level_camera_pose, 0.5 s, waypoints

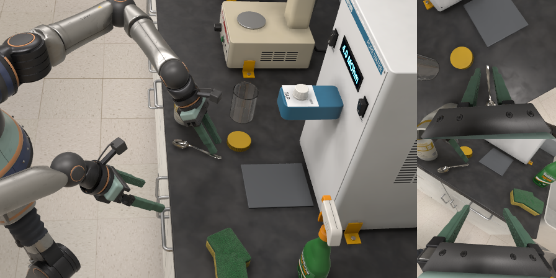R -46 996 766, 66 69 31, 53 -13 -84, 80. L 108 1055 987, 50 85 -16, -31 1 -95, 27. Camera 1099, 6 72 69, 100 -9 0
R488749442566569531553487416080 L527764497550585484469501405027

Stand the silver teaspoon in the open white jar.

L527772496550585484469500405027
